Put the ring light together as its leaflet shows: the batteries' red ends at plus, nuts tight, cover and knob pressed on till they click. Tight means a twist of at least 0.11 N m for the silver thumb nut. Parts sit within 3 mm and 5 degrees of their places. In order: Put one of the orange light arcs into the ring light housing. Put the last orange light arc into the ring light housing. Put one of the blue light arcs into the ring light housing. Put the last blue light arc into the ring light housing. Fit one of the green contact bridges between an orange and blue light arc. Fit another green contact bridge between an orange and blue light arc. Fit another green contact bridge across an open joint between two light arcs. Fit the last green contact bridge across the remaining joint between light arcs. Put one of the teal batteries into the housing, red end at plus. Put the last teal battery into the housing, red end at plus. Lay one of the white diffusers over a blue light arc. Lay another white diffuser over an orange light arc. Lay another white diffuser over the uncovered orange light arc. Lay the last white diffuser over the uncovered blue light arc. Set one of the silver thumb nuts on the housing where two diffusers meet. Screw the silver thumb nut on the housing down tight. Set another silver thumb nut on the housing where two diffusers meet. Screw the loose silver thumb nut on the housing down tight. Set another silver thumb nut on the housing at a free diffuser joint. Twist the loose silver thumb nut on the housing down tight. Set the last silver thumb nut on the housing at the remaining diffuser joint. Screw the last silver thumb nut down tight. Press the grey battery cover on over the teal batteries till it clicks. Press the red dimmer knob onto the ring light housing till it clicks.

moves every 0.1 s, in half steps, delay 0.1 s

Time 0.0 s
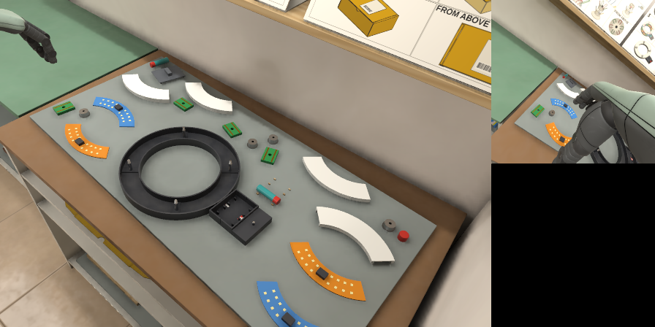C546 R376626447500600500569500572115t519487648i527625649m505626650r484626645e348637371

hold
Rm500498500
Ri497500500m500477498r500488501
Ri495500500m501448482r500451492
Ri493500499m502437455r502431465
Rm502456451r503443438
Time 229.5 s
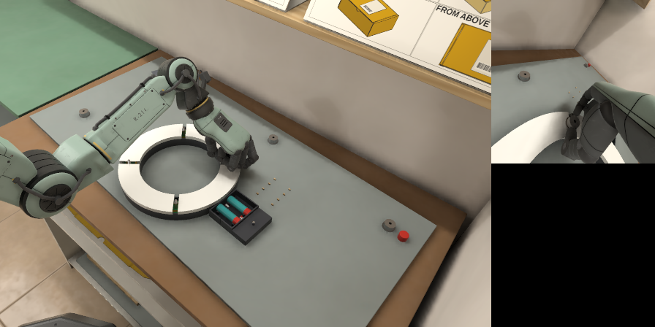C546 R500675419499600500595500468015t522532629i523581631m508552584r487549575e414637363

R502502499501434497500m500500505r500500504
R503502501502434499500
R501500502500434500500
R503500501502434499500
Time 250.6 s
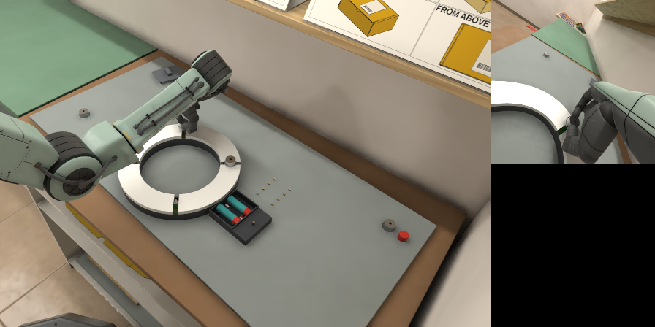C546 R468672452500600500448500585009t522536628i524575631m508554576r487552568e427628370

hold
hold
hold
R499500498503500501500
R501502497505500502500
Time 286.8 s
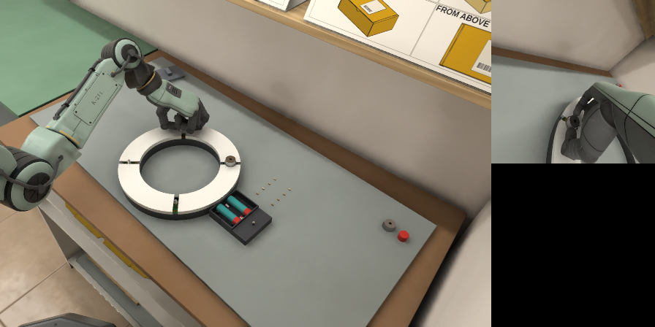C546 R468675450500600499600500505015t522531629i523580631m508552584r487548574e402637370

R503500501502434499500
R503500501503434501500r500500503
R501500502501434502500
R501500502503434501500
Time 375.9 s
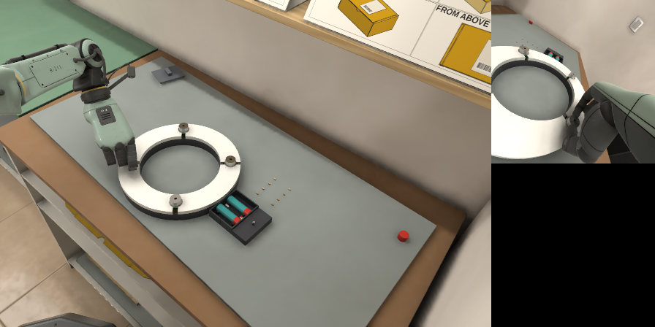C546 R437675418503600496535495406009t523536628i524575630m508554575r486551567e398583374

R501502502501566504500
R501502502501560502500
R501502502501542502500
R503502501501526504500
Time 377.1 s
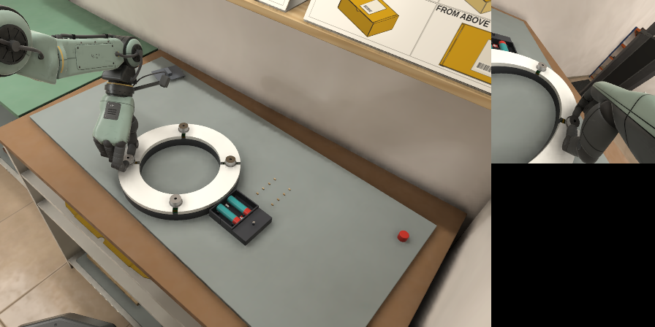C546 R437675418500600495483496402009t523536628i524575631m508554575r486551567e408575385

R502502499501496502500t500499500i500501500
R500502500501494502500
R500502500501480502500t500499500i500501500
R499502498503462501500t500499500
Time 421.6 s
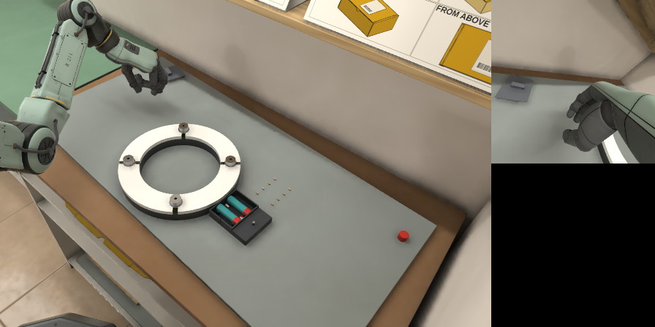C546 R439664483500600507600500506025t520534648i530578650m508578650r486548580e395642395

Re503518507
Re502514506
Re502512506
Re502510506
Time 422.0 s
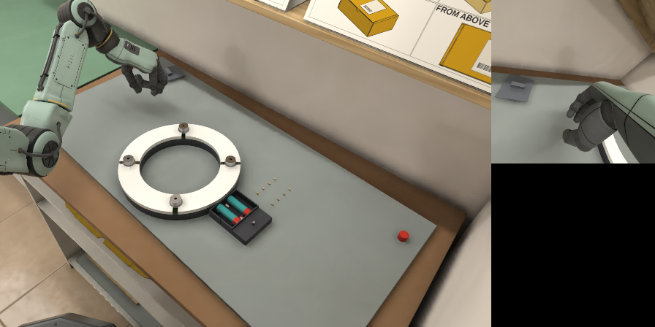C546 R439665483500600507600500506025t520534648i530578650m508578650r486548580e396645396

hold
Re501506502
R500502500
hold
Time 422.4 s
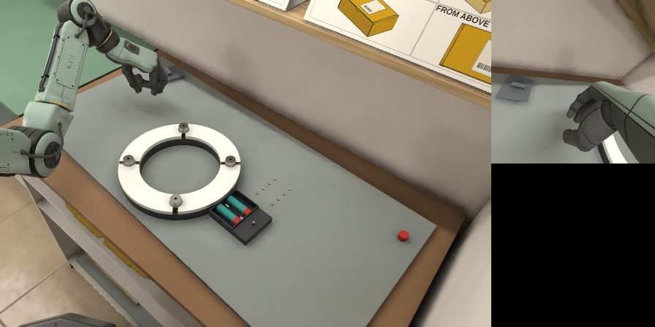C546 R439665483500600507600500506025t520534648i530578650m508578650r486548580e396647397

hold
hold
R503500507500498500500
R503500520500494500500
R510500550500484500500
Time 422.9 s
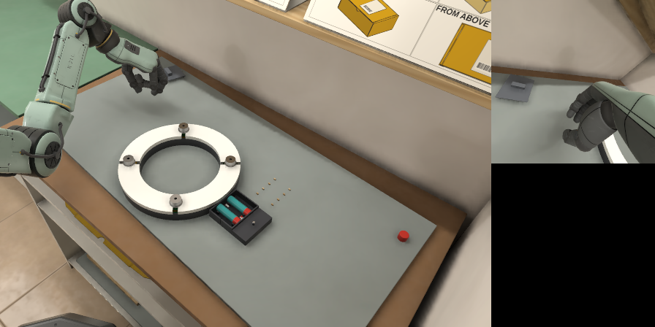C546 R439665484500600506600500507025t520534648i530578650m508578650r486548580e396645398

R517500579503476501500
R520500597503472501500
R520500604503468501500
R520498597504470500500
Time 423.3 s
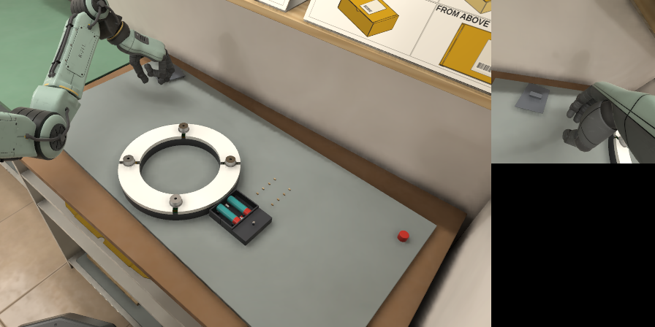C546 R443665502498600506597501526025t520534648i530578650m508578650r486548580e400634408

R519498585504474500500
R516498577504476500500
R515504567506478500500
R513510557506482498500
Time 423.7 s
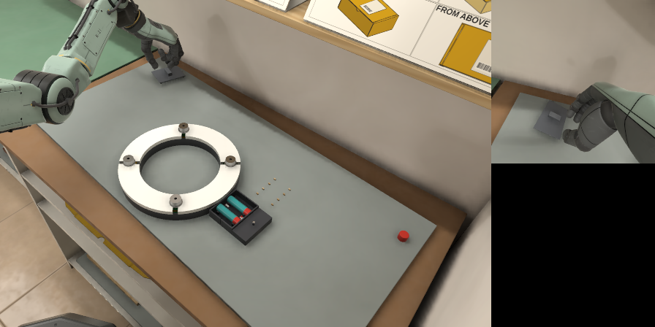C546 R446665521496600506589501545025t520534648i530578650m508578650r486548580e405619417

R508518538504490499500
R502522516
R500520504
R501512502502498499500
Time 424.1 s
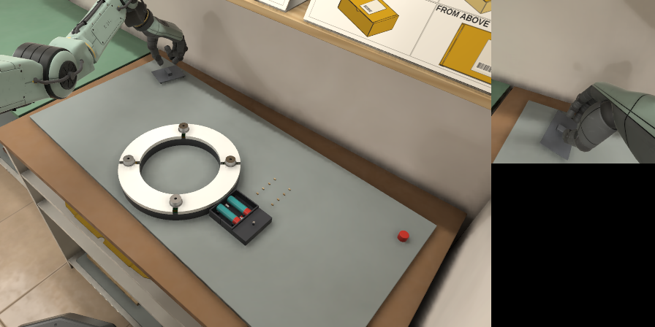C546 R448669527496600507586500550025t520534648i530578650m508578650r486548580e406613420

hold
hold
hold
R499510498
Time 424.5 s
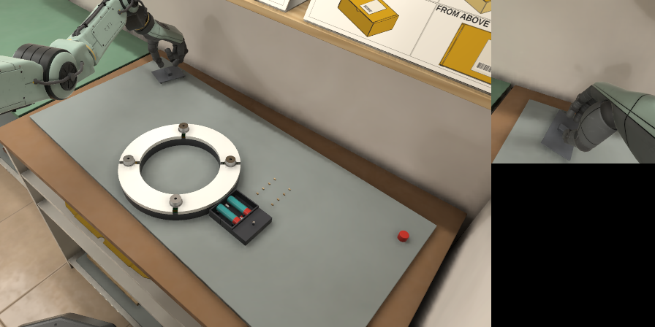C546 R448670527496600507586500551025t520534648i530578650m508578650r486548580e406613420

R497520499
R498528501
R498528501
R500522500
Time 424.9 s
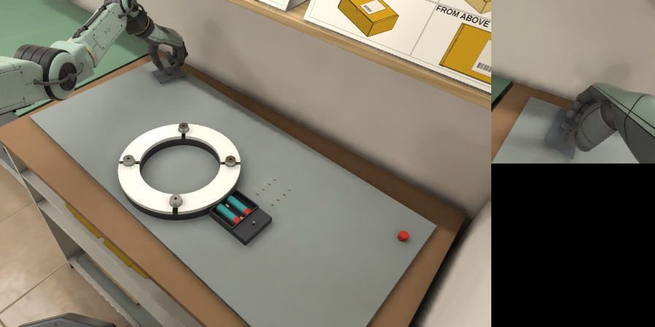C546 R448675527496600507586500551025t520534648i530578650m508578650r486548580e406613420

R500512500
hold
hold
Rm500501501
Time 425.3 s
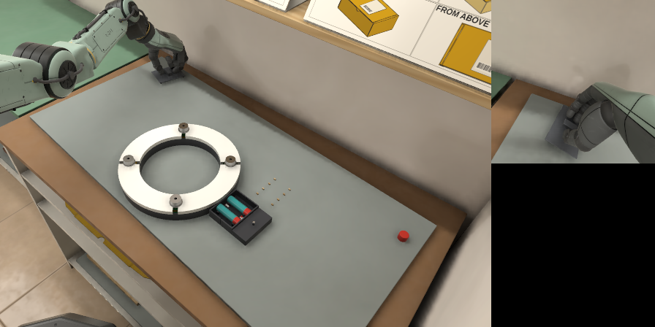C546 R448677527496600508586500551024t520534648i530578650m508578650r486548580e406612420

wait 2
Rt499503500i500497500m500498500
Rt499504500i500496500m500495500
Rt500504500i500496500
Rt500504500i500496500m500495500
Rt500499500i500496500m500496500
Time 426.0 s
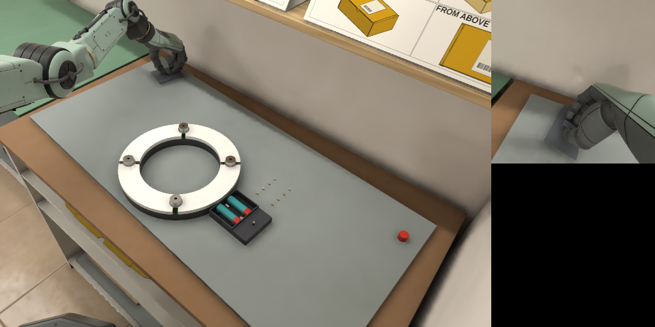C546 R448677527496600508586499551016t519538649i530573650m508573650r486548580e406612420

Ri500495500m500495500
Ri500495500m500495500
Ri500495500m500496500
Ri500495500m500496500
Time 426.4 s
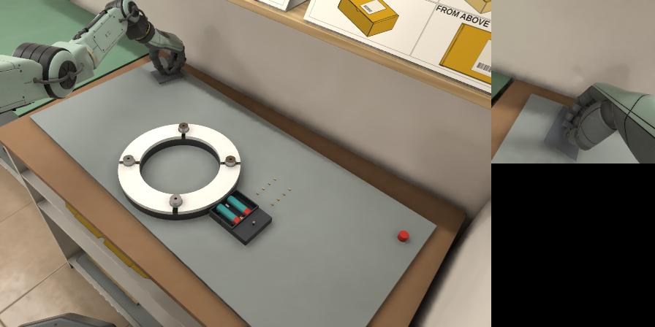C546 R448677527496600508586500551012t519536649i531568650m508568649r486548580e406612420

Rt500501500i500499500m500501500
Rt501511497i499497498m500498498r500500498
Rt502521494i498493497m499494497r500500496
R500502500t503526491i498489495m499490495
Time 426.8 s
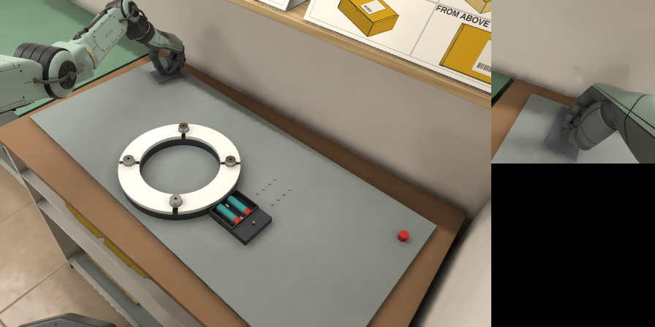C546 R447677527496600507586500551009t519538648i530566650m508567649r486548578e406612420

Rt503524492r500500496
R500496500i498488495m499489495r500500497
R500488500r500500497
R501466497r500501497
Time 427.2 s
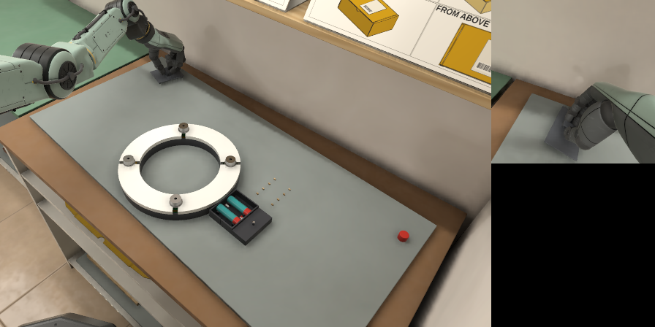C546 R447676527496600507586500551008t519539648i531566649m508566649r487548573e406613420

R505440490501498502500
R510432477r500501497
R516442464
R518462457501498502500r500501497
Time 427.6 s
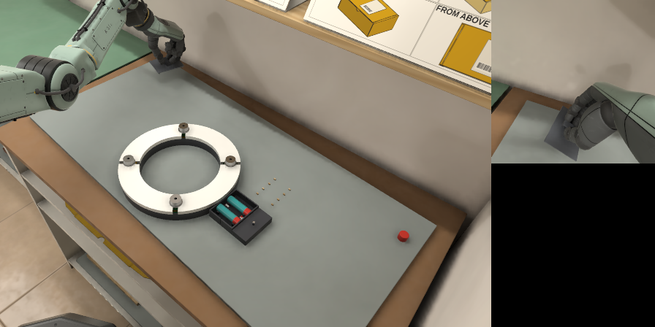C546 R449663523495600508586500552008t519539648i531566649m508566649r486550570e407620416

R519482454
R514496463499498503500
R509500479r500501499
R505500492
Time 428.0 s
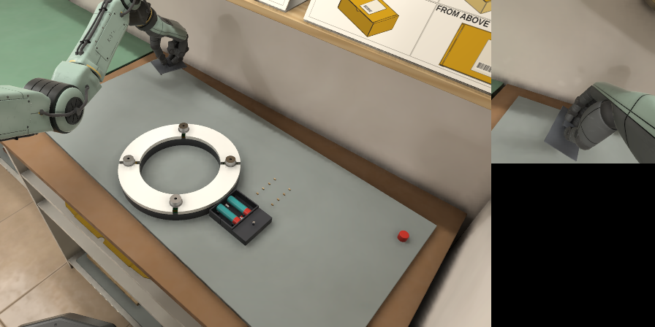C546 R452660515494599509585500553008t519539648i531566649m508566649r486551568e408628411

hold
hold
hold
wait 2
R500502500e499494498
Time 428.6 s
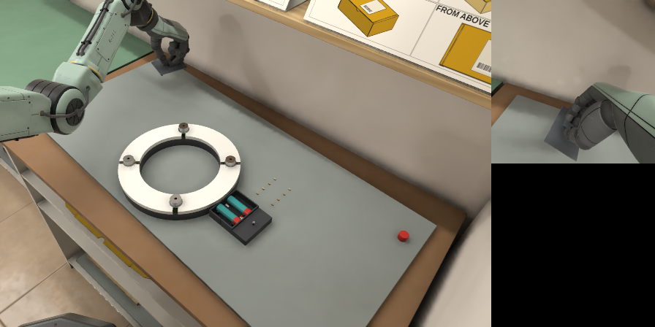C546 R452661515494599508585501553008t519539648i531566649m508566649r486551567e409628411

Re499488496
Re498482494
Re498476494
Re497472493
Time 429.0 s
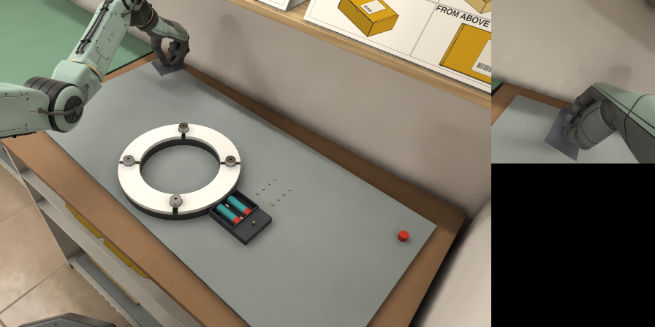C546 R452661515494599508585501553008t519539648i531566649m508566649r486551567e408623410

Re497472493
Re498474494
Re498476494
R502498499e499478496
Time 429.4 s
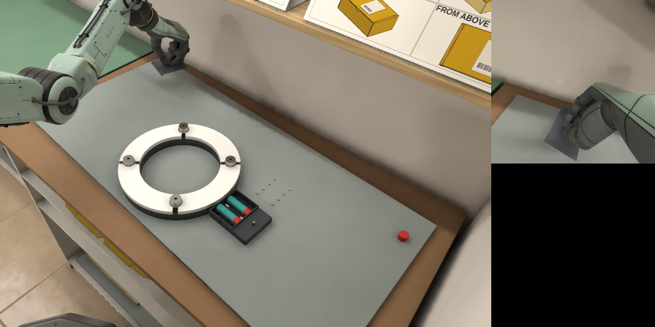C546 R452661515494599508585501553008t519539648i531566649m508566649r486551567e408617409

Re499482496
R499498498
hold
Rt502524492m500490496
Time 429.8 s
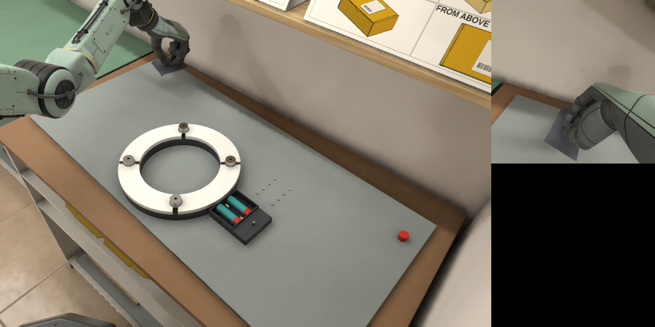C546 R453661515494599508585501553008t519539648i531566649m508566649r486551567e408615408

hold
hold
hold
R503498492500498500500
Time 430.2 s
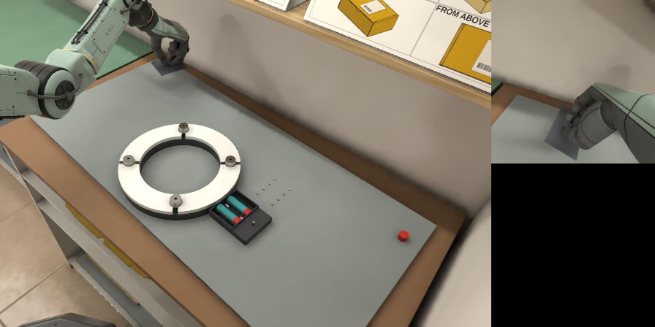C546 R452661515494599508585501553008t519539648i531566649m509567649r486551567e408615408

R507498480
R520500452501498502500
R531500424501496502500
R540500403501494504500
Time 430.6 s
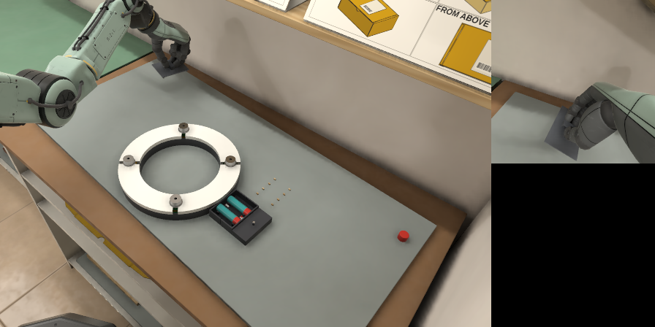C546 R456660507493599509584501554008t519539648i531566649m509567649r486551567e409624400

R543500394501494504500
R547502386500494504500
R547502382500494504500
R548502379500494504500
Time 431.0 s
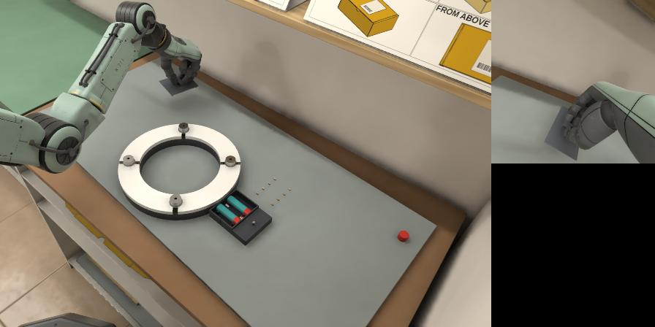C546 R465660483491599510581502558008t519539648i531566649m509567649r486551567e412637383

R550500378500492504500
R551500380500492504500
R549502381500494504500m498489494
R549502381500494504500
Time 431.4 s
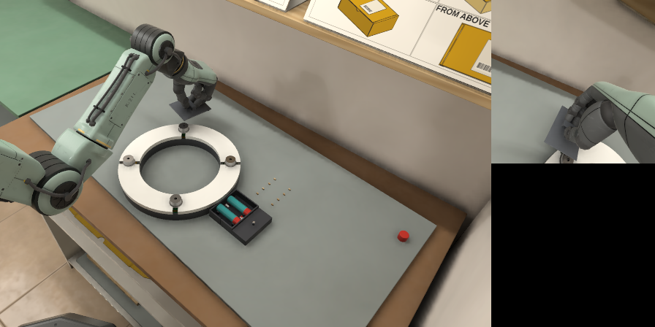C546 R476660457488599511578503563008t519539648i531566649m509567649r486551567e415644367

R550502378498494505500
R548500379498494507500
R550500378500492504500
R550502378500492504500
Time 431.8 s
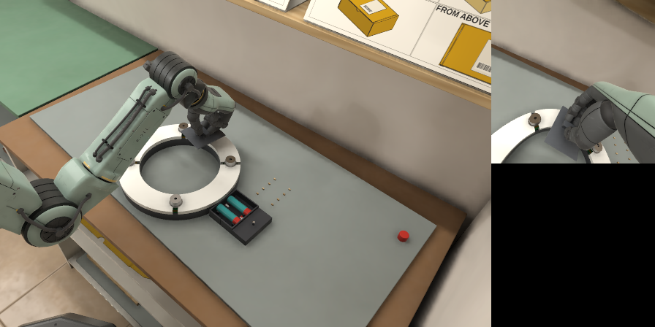C546 R486660430484598511575505566008t519539648i531566649m507567649r486551567e417647354

R548502379500494504500
R549500381500494504500
R548500383500494504500
R541508399500494504500
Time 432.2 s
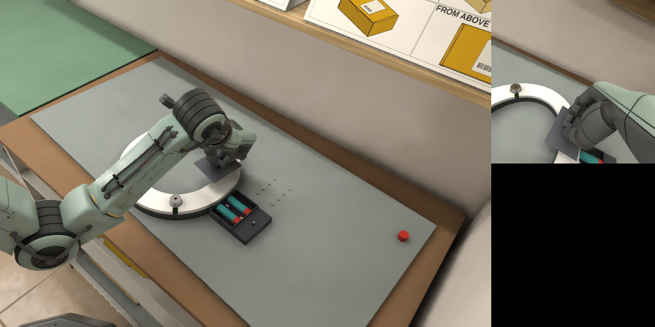C546 R497661403481598511571506570008t519539648i531566649m507567649r486551567e422648344

R533520419499494503500
R523526447
R511528472
R505522490498500501500
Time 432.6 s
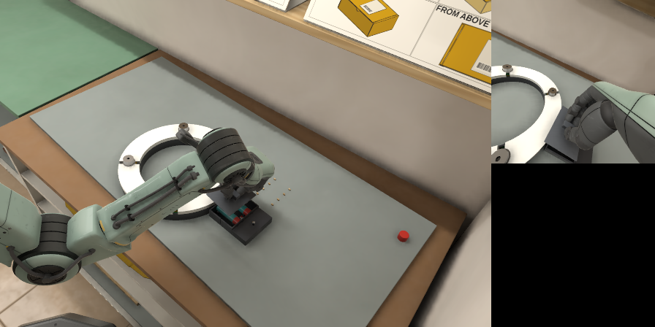C546 R503665388479597510568508573008t519539648i531566649m507567649r486551567e423648339

R501514497
hold
hold
hold
